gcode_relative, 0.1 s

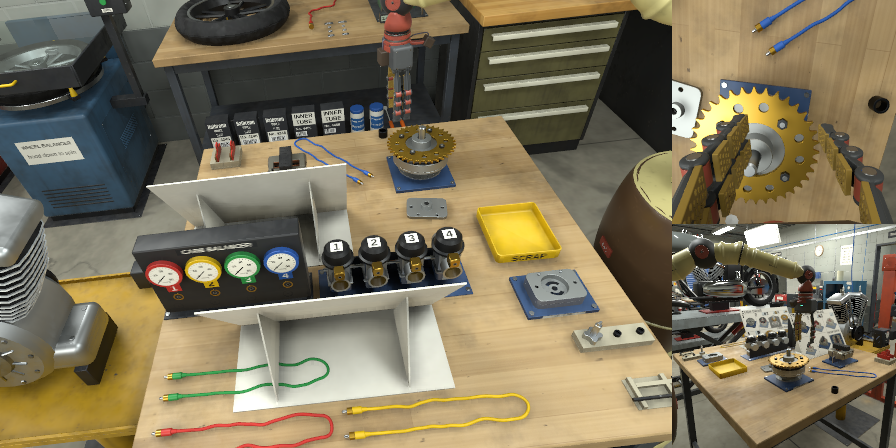R 746 -254 204, 0 0 -100, 29 -96 0, 66. Base. Camera 806 825 810, 9 -72 -69, -100 -5 -8

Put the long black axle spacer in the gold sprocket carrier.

G91 G1 X2.4 Y-1.0 Z0.8
